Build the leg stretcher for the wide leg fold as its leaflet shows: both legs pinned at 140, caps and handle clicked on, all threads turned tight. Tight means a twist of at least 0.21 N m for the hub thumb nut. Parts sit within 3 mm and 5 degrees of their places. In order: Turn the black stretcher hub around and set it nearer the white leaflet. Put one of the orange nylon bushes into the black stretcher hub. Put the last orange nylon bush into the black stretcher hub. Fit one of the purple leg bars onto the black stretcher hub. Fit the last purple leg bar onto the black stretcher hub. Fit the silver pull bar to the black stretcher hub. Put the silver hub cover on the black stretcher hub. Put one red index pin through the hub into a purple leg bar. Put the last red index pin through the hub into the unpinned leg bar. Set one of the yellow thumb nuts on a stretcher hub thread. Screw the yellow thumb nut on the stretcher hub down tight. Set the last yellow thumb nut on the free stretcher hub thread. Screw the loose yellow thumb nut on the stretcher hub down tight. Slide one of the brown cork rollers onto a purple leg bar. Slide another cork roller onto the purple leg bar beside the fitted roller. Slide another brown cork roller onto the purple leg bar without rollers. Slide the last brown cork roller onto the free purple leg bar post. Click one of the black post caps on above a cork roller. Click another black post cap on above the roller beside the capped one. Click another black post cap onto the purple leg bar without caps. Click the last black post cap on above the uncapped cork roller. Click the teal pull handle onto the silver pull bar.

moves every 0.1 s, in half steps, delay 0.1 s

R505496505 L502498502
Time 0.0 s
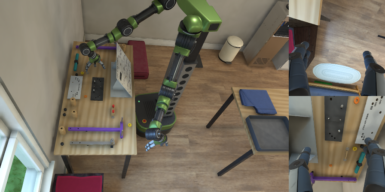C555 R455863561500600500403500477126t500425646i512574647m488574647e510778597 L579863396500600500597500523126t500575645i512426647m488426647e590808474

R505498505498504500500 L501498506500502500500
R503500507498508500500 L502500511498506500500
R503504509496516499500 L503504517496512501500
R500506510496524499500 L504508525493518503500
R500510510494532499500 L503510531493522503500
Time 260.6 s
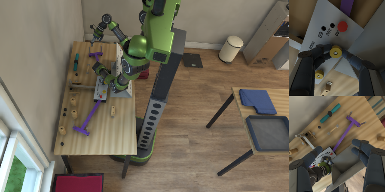C555 R453823597478596516553498585071t500455646i512544647m488543647e538814566 L477899554498600499593502536019t500518644i512481646m488482646e506808481

L498496499500626500500
L498496501499626498500
L498496501500622500500
L498496501500614500500
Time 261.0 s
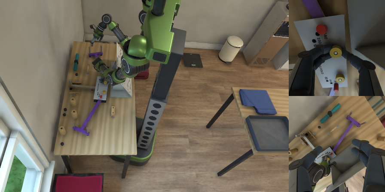C555 R453823597478596516553498585071t500455646i512544647m488543647e538814566 L477899554498600501595502469019t500518644i512481646m488483646e500802492

L498496501500594500500
L501496502498570501500
L501496502498544501500
hold
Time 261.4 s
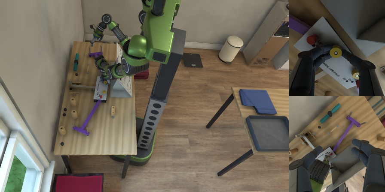C555 R453823597478596516553498585071t500455646i512544647m488543647e538814566 L477899554499600501569502427019t500518644i512481646m488483646e499798500

hold
hold
hold
L501496502501514502500
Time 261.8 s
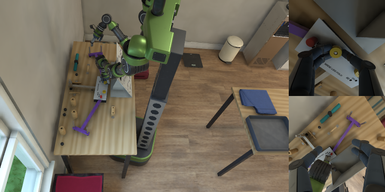C555 R453823597478596516553498585071t500455646i512544647m488543647e538814566 L477899553499600501564501423019t500518644i512481646m488483646e499797501

L501496502501526502500
L501496502501538502500
L501496502500542500500
L501496502500544500500
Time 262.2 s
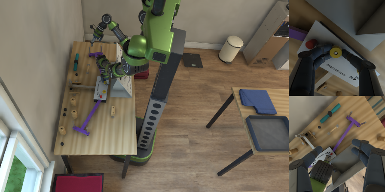C555 R453823597478596516553498585071t500455646i512544647m488543647e538814566 L477899553499600502553502415019t500518644i512481646m488483646e500797501

L501496504500544500500
L501496502501544502500
L501496502501544502500
L501496502501544502500
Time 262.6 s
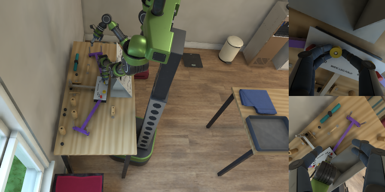C555 R453823597478596516553498585071t500455646i512544647m488543647e538814566 L476899553500600502532502405019t500518644i512481646m488483646e501796503

L503496503501544502500
L503496503501544502500
L503496503501544502500
L502496501501544502500
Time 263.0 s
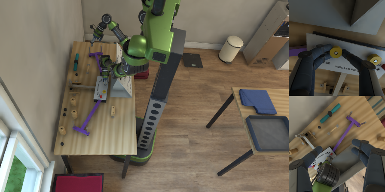C555 R453823597478596516553498585071t500455646i512544647m488543647e538814566 L476899554500600502509502400019t500518644i512481646m488483646e503797502

L502496501501542502500
L502496501501530502500
hold
L502496501501508502500
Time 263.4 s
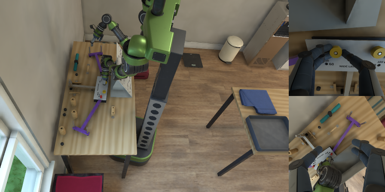C555 R453823597478596516553498585071t500455646i512544647m488543647e538814566 L476899554501600502489502401019t500518644i512481646m488483646e505799501

hold
hold
hold
L501498498500500500500
hold
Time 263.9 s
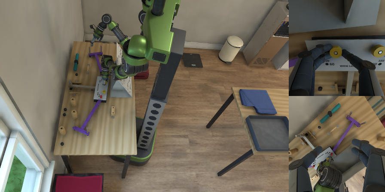C555 R453823597478596516553498585071t500455646i512544647m488543647e538814566 L476899554500600502487502401019t500518644i512481646m488483646e506799500

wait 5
Li500526488
Lt500479491i500519493m500517494
L502498499501498502500t500494498i500506499m500505499
L502496501501494502500t500501500i500499500m500499500
